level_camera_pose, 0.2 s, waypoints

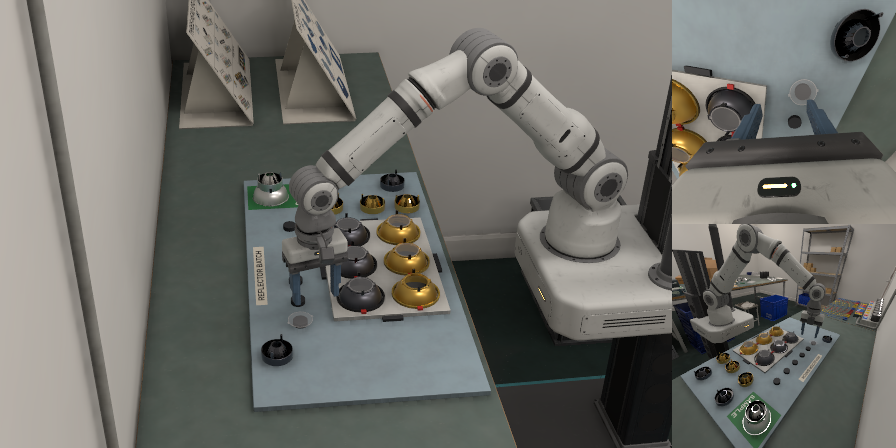R -37 1093 1446, 1 100 1, -94 1 -35, 64. Base. Camera 1166, 0 54 84, 100 0 0
R491773612501600501406501465064 B500500500

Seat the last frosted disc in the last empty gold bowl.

R485777608500600500409500459064
